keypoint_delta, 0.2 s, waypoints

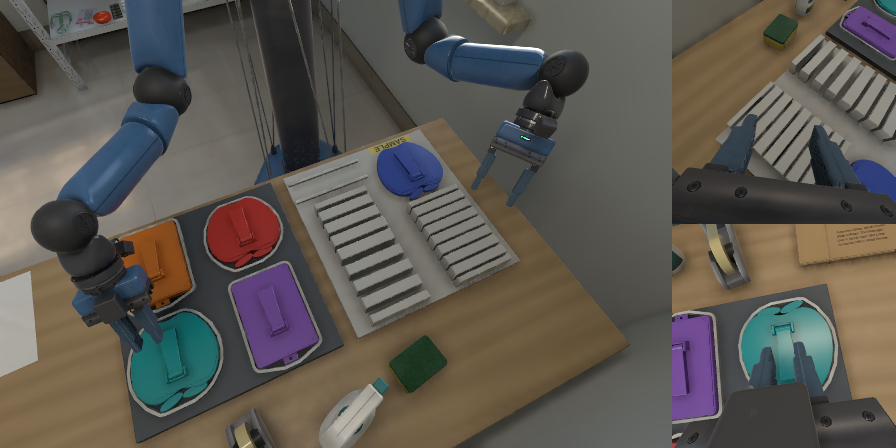R -322 619 128, 25 83 -51, -91 2 -42, 23. L 301 571 391, -37 73 -58, -83 2 56, 60. Base. Camera 741, 0 87 49, 100 0 0

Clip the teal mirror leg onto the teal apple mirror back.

R484469540529497511470497484 L500501498500501501500501501 B500500500
